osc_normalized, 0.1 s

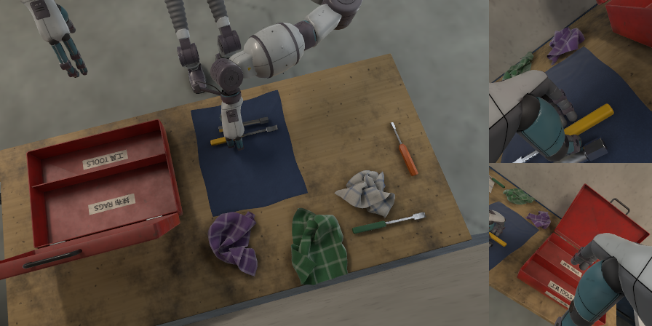R 524 -399 1171, 0 0 -100, 100 0 0, 119, tips 21 -14 152, 30 130 154, 6 130 155. L 776 -46 825, 0 0 -100, -100 9 0, 26, tips 21 -33 153, 30 -79 155, 5 -79 155. Base. Camera 1243 -107 2020, -29 6 -96, 31 95 -4

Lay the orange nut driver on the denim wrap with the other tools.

[0.000, 0.000, 0.000, 0.000, 0.000, 0.000, -1.00, 0.000, 0.000, 0.000, 0.000, 0.000, 0.000, 0.000, 0.000, 0.000, 0.000, 0.000, 0.044, 0.000, 0.000, 0.000, 0.56, 0.000, -0.007, 0.000, 0.000, 0.000, 0.000, 0.000, 0.000, 0.000, 0.000, 0.000, 0.000]
